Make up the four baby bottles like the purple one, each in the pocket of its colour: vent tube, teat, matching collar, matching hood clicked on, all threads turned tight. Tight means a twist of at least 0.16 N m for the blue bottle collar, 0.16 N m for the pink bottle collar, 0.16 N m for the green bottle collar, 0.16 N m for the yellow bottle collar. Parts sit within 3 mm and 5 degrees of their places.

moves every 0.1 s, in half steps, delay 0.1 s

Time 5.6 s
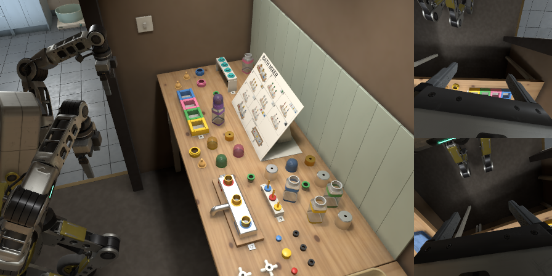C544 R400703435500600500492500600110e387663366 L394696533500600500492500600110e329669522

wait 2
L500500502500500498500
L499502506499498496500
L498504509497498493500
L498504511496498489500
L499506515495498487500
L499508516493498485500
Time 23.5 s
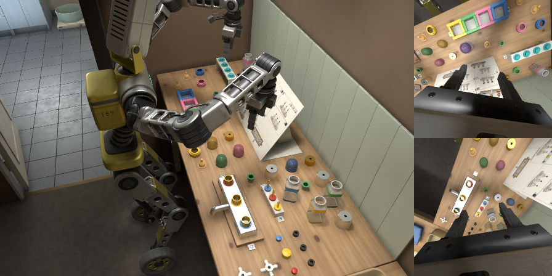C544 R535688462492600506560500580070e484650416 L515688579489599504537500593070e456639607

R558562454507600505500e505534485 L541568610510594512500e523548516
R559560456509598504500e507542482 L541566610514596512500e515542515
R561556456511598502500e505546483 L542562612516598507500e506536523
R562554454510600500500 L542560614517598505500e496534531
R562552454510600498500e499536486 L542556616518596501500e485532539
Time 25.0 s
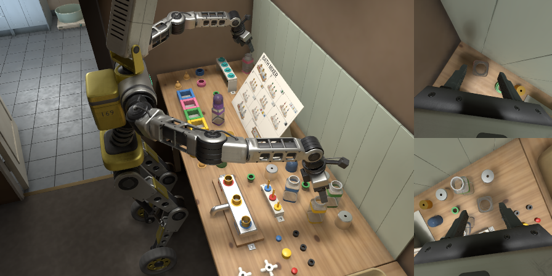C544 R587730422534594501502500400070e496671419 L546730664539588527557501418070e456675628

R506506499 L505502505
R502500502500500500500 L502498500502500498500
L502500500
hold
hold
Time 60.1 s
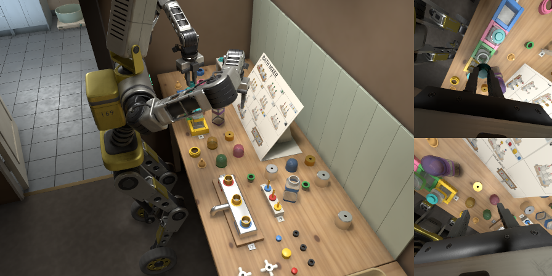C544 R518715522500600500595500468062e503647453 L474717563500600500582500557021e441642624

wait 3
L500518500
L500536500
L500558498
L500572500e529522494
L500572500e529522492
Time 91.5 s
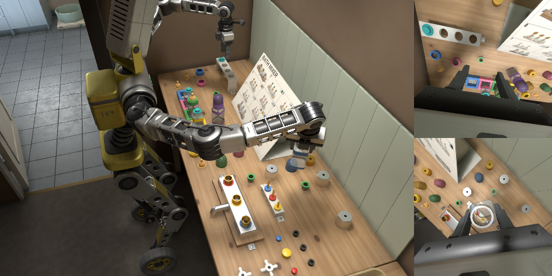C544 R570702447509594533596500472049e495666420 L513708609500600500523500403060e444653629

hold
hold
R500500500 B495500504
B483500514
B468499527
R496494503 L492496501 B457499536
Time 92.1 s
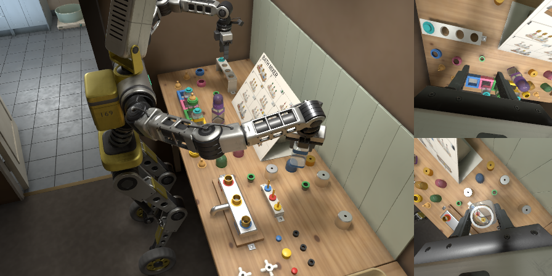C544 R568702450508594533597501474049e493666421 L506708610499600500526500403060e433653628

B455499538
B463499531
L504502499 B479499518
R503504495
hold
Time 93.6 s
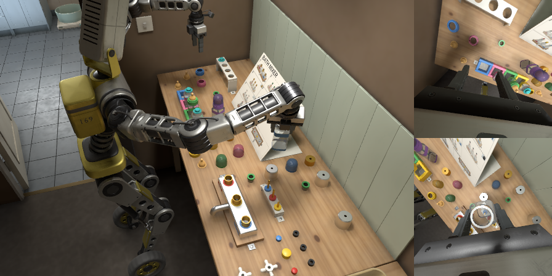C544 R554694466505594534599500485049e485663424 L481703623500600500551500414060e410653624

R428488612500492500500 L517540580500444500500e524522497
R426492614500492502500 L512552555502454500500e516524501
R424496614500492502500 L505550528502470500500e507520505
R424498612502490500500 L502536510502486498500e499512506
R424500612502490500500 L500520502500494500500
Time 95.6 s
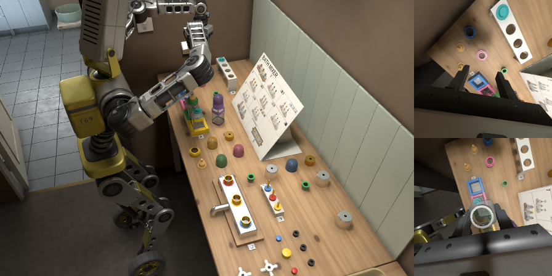C544 R475704584493594533598500521049e485652493 L484716638500600500582500443060e414659624

R449584583500492500500
R459598565500494500500
R477602539502496500500
R493594516
R502572502
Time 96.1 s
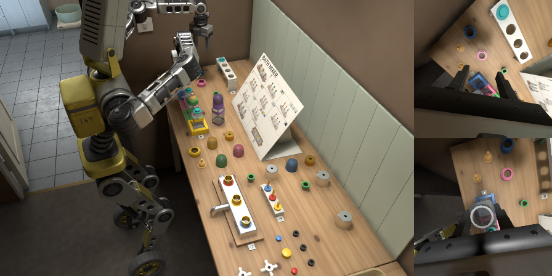C544 R462729604490594533596500528049e475669515 L484716638500600500582500443060e414659624

R504546497
R502524498
R502510500
hold
hold
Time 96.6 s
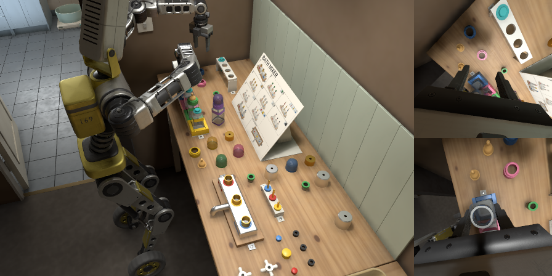C544 R462739604490594533596500527049e475672515 L484716638500600500582500443060e414659624

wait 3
R500506500
R500514498
R500522498
R500526500
R500532500
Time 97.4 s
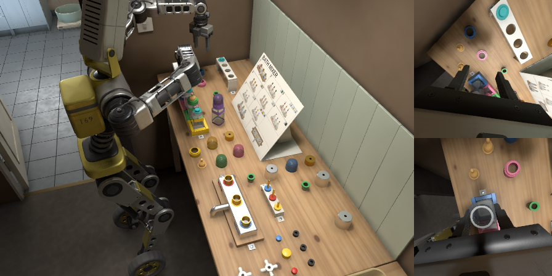C544 R462741603490594533596500528049e475674515 L484716638500600500582500443060e414659624

R500534500
R500528500
R500518500
R500510500
R500506500500500500513
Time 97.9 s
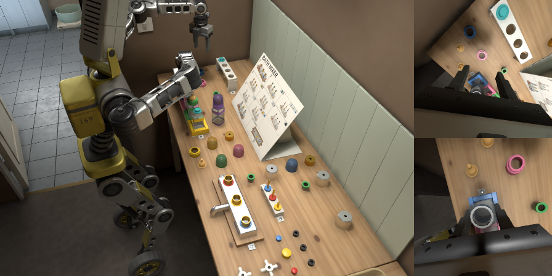C544 R462749604491594533596500527049e475678516 L484716638500600500582500443060e414659624

hold
hold
hold
R500496500 L500500500500500500480
R500486500 L505504505
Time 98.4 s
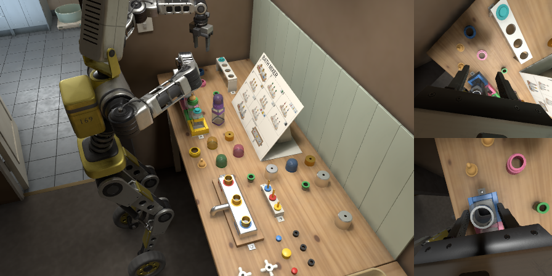C544 R462749604491594533596500528062e475678516 L484716638500600500582500443051e414659624

R500472500 L513512514502500500500
R500446500 L527522525507502495500
R502422491 L540532537514504489500
R508414456496498499500 L551538551523506483500
R517418417494496499484 L561542562530508478500e523522492
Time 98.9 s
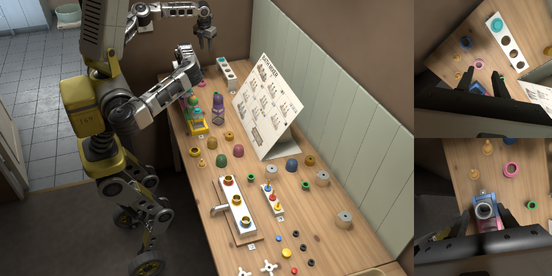C544 R463733600491594532596500528062e478668512 L493722647507599510581500441040e419664623

R523438388494492499500 L566542567534508475500e525524491
R524462371491492498500 L568540567534508473500e523536494
R525480365489490498500 L558538560528506476500e524546496
R527488363487488496500 L546536548521504482500e521544492
R527494363487488496500 L530532531514504489500e520530490
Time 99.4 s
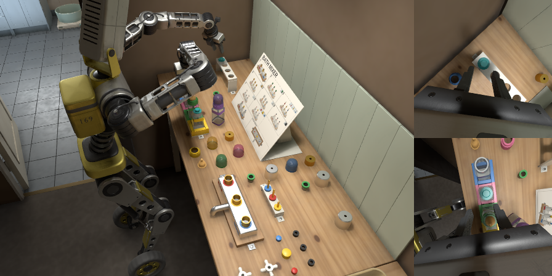C544 R470723566491597524593499536046e490656484 L508733663528590534577500436040e426674620

R526500361487488496500e518482389 L517526517509502492500
R526506361487488496500e509488388 L507514507
R527512363485488495500
R527518363485488495500 L500502500
R525524363487488494500
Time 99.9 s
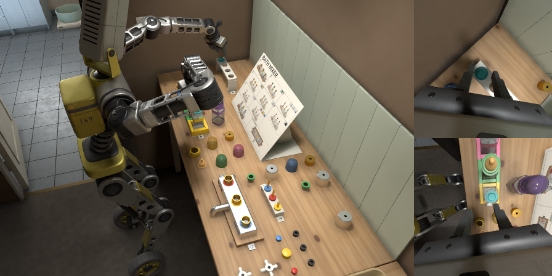C544 R477724530494599513589499545046e493654453 L511737665531588537576500435040e427676619

R525534365489488494500e482522385 L500500500
R526544367489488494500e475532389
R523560375489490496500e470540398
R521574388489490496500e471550414
R516582415491492496500e481554441
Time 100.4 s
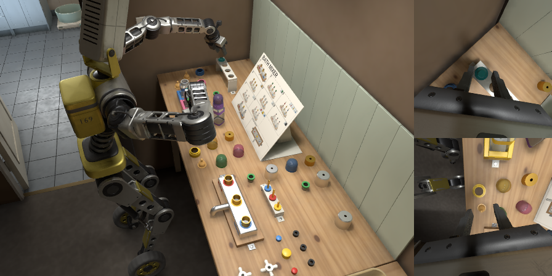C544 R483738496498600504584499554046e486664425 L511737665531588537576500435040e427676619

R510584445493494497500e492556469
R505568473496496499500e502544487
R502546489
R499524496
R500510498
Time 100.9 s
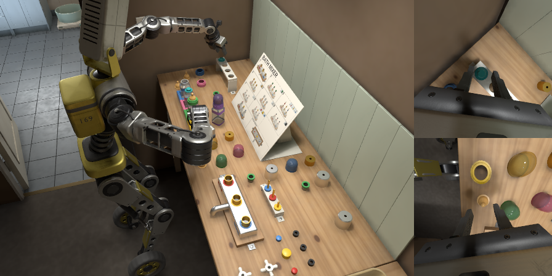C544 R485753488500600500582500557046e485673420 L511737665531588537576500435040e427676619

hold
hold
hold
R500514502
R502530502e506520509
R502544500e507530507
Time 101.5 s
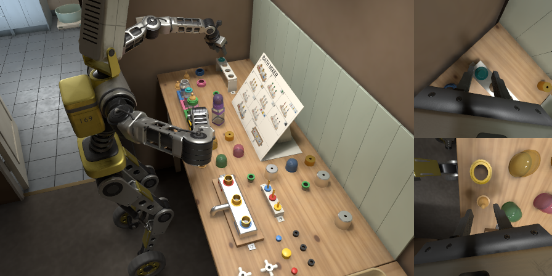C544 R485756488500600500582500557046e486675421 L511737665531588537576500435040e427676619

R502550500500500498500e508532511
R500544500
R500532500
R500516502
R500508500500500500479
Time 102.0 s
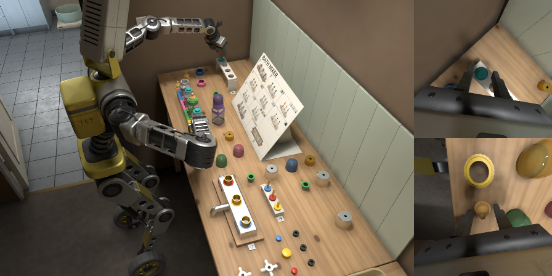C544 R485766488500600500582500557046e488680423 L511737665531588537576500435040e427677619

R500502500
hold
hold
hold
R500494500500500500497
R500482500
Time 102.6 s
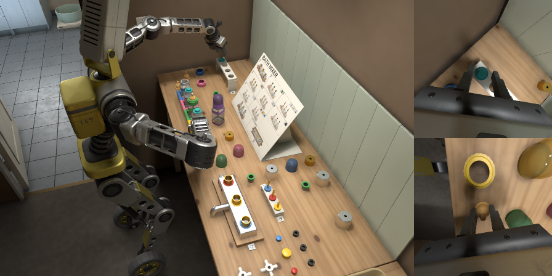C544 R485766488500600500582500557028e488681423 L511737665531588537576500435040e427677619

R500456500
R500430502
R499402515
R496384533e503446516
R495390560e520438549
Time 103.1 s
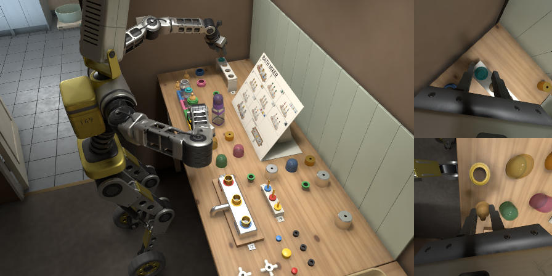C544 R485748490501600500582499557028e486675421 L511737665531588537576500435040e427677619

R492408585e532442581
R490432608e537450609
R489452622e534460624
R486474629e525472634
R485492627e515486632
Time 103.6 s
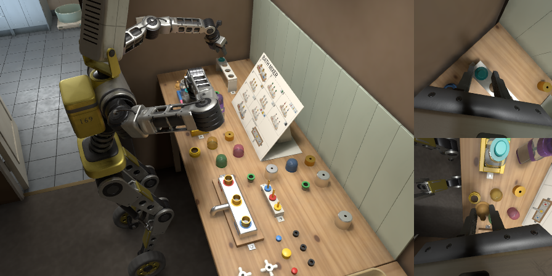C544 R482728521501600499582500557028e494660451 L511737665531588537576500435040e427676619

R489504614e504498617
R492514595e498508598
R494520566
R497522537
R501516514
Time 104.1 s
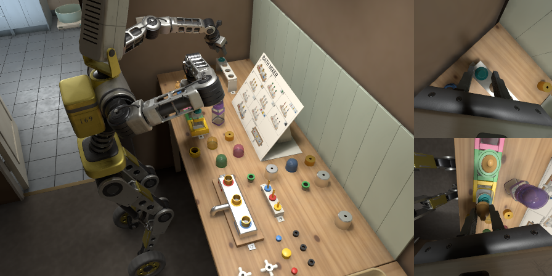C544 R479731543500600499582500557028e495661474 L511737665531588537576500435040e427676619

R503508504
hold
hold
R500500500
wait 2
R502510500 L502514500
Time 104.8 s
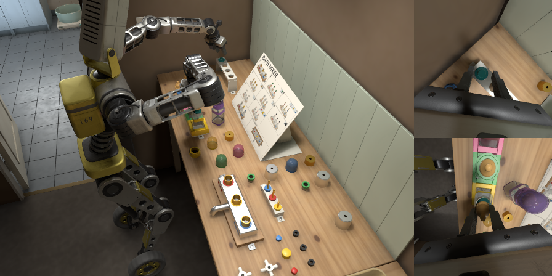C544 R479732543500600500582500557028e495661475 L511737665531588537576500435040e427676619

R502520500 L502528500
R502522500 L502538500
R500518500 L502534502
R500514500 L500524500
R500512500 L500510500500500500478
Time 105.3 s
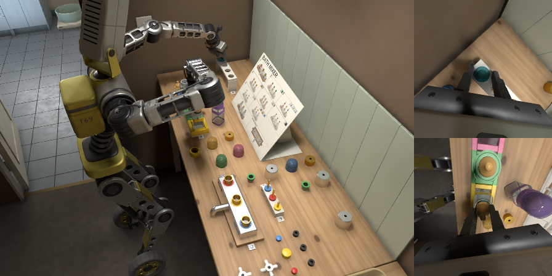C544 R480737543500600500582500557028e495664475 L511745665531588537576500435040e428681618

L500504500
R500504500500500502514
L500500500500502500495
hold
hold
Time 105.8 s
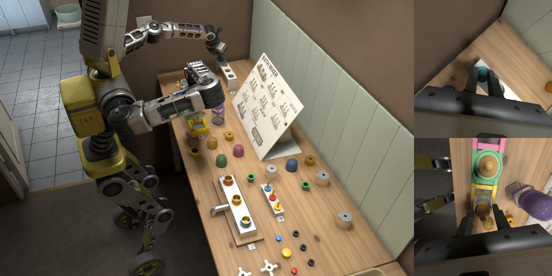C544 R480738543500600500582500557042e495665475 L511745665531588536576500435021e428681618

R500496500
R500486500 L500494500
R504472499 L500484500
R514454489500496500500 L500458500
R529446472500488500500 L500432500
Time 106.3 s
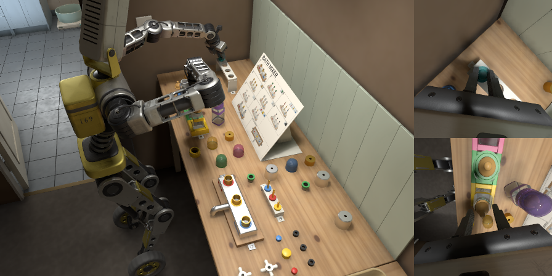C544 R481732542500600500582500558042e495662473 L511741665532588536576500435021e428679619

R549458438500468500500 L499402496
R561480405500448500524e503500398 L492390489500496502500e488438500
R534504390500436500500 L476404468500486500500e469424508
R495522389500432498500 L455428443500474500500e452426515
R461548404498430498500 L435452425498462502500e446446518
